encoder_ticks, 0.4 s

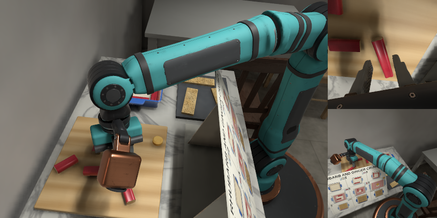R joints -29 3 97 12 80 -91, 585 348 71, -11 17 -98, -88 -48 1, 38. Base. Camera 466 681 606, 6 -72 -69, -99 -15 7
1714,2086,3157,2185,2957,1007,38,0,0,2048

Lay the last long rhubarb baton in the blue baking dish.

1710,2085,3167,2186,2943,983,38,0,0,2048
